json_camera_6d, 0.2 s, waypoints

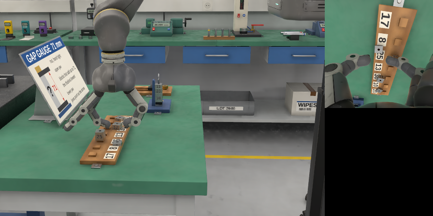R -123 50 1141, 1 95 30, -100 1 0, 32, tips 0 -30 158, 30 125 157, 0 26 160, -30 122 159. Base. Camera 1298, -1 -95 -30
{"arm": {"position": [-0.123, 0.050, 1.141], "rotation": [0.000, 0.300, -0.954, -1.000, 0.013, 0.004], "gripper": 0.032, "thumb": [0.000, -0.030, 0.158], "index": [0.030, 0.125, 0.157], "middle": [0.000, 0.026, 0.160], "ring": [-0.030, 0.122, 0.159]}, "base": [0.000, 0.000, 0.000]}

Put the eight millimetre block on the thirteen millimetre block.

{"arm": {"position": [-0.125, 0.050, 1.139], "rotation": [-0.003, 0.296, -0.955, -1.000, 0.008, 0.006], "gripper": 0.030, "thumb": [0.000, -0.028, 0.158], "index": [0.030, 0.124, 0.157], "middle": [0.000, 0.025, 0.160], "ring": [-0.030, 0.126, 0.156]}, "base": [0.000, 0.000, 0.000]}
